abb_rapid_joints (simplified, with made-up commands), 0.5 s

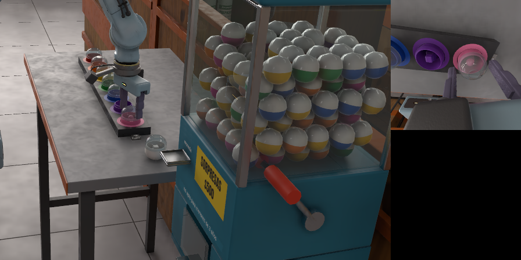R joints 6 33 3 120 -11 31 -27, 491 -22 56, 0 0 -100, 34 -94 -1, 56. Torso joints 541. Base. Camera 111 -1442 703, 34 83 -43, 94 -34 8
MoveAbsJ [5.6,33.1,3.4,120.4,-11.5,31.1,-27.2], v10, fine, tool0;
g_MoveTo 56.5;
Set_torso [540.6];
Set_base [0.0,0.0,0.0];

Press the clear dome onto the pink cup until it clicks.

MoveAbsJ [8.0,30.9,4.0,118.8,-12.7,35.5,-30.8], v60, fine, tool0;
g_MoveTo 18.4;
